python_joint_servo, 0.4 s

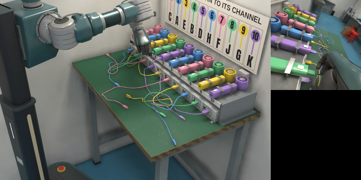R joints 97 19 -120 74 -89 102 3, 580 -167 113, 20 -14 -97, -58 -81 0, 13, tips 18 27 107, 17 66 107, 6 44 74, -10 41 65, -21 39 59. Torso joints 701. Base. Camera -626 -1095 892, 64 54 -55, 65 -76 0
arm.servo_j([1.685, 0.330, -2.090, 1.298, -1.558, 1.784, 0.047])
arm.gripper.move(0.013)
arm.move_thumb(0.018, 0.027, 0.107)
arm.move_index(0.017, 0.066, 0.107)
arm.move_middle(0.006, 0.044, 0.074)
arm.move_ring(-0.010, 0.041, 0.065)
arm.move_little(-0.021, 0.039, 0.059)
torso.move(0.701)
base.move(0.000, 0.000, 0.000)

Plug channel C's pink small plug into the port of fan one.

arm.servo_j([1.705, 0.338, -2.082, 1.324, -1.548, 1.801, 0.058])
arm.gripper.move(0.011)
arm.move_thumb(0.017, 0.028, 0.106)
arm.move_index(0.017, 0.065, 0.108)
arm.move_ring(-0.010, 0.040, 0.066)
arm.move_little(-0.021, 0.038, 0.058)
base.move(0.000, 0.000, -0.001)
